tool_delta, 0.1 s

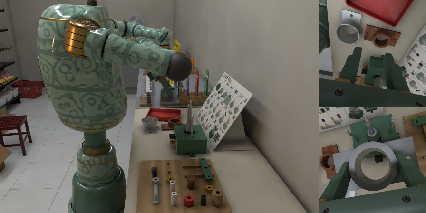R 41 339 1131, 50 87 3, 4 1 -100, 70. L 26 350 1459, 1 96 -27, 100 0 6, 36. Base. Camera 1431, 0 34 94, 100 0 0

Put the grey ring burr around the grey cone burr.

R501500498500500500490 L500500500 B500500500
